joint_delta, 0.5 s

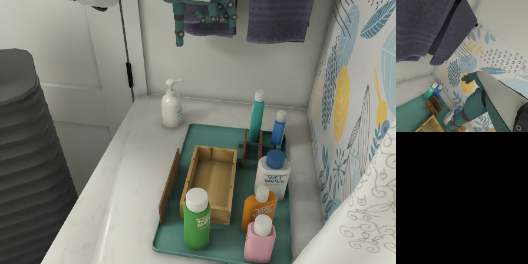R joints -6 119 124 52 -38 81, 508 -371 399, 30 -3 -95, 94 -16 30, 96, tips 15 -12 123, 24 105 124, 6 106 125, -10 40 66, -22 39 60. Torso joints 456. Base. Camera 188 -989 674, 35 70 -62, 90 -44 1

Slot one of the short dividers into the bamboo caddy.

R573299428466385377500t500500500i500500500m499500500r500500501l500500500 B500500500
